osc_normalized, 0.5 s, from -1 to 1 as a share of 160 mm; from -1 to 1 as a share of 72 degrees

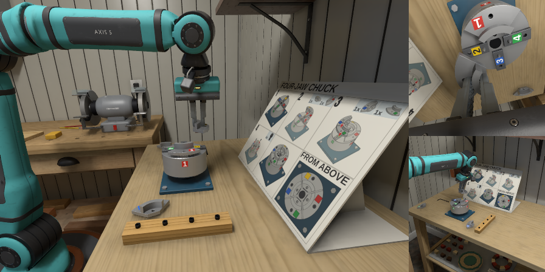R 644 -13 1018, -1 29 -96, -100 1 1, 11. Camera 646 -569 1134, 2 96 -28, 100 -3 -4

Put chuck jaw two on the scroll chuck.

[-0.030, -0.034, -0.185, 0.003, -0.003, 0.046, 1.00]
